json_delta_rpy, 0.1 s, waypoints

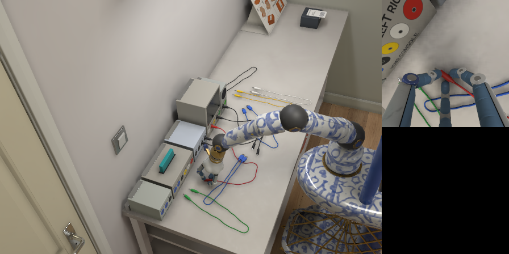R 574 245 838, 25 8 -97, -92 -28 -26, 20, tips 0 -17 146, 16 9 147, -16 9 146. Base. Camera 68 1230 2287, 35 -61 -71, -90 -43 -8

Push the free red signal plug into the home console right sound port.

{"arm": {"position": {"x": 3.2, "y": 1.3, "z": -3.3}, "rotation": {"roll": -0.1, "pitch": 1.2, "yaw": 0.0}, "grip": 0.15, "thumb": {"thumb_x": 0.0, "thumb_y": -2.6, "thumb_z": 1.3}, "index": {"index_x": 0.4, "index_y": 0.1, "index_z": 0.2}, "middle": {"middle_x": -0.1, "middle_y": 0.1, "middle_z": 0.8}}, "base": {"forward": 0.1, "left": 0.0, "turn_left": 0.0}}
